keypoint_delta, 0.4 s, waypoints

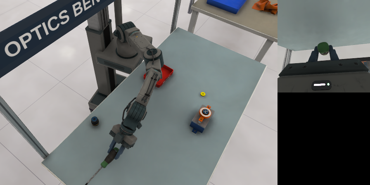R -90 936 361, -44 72 -54, 77 0 -64, 32. Base. Camera 1013, 2 80 60, 100 -2 0

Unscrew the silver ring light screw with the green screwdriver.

R501398500506499494491499506
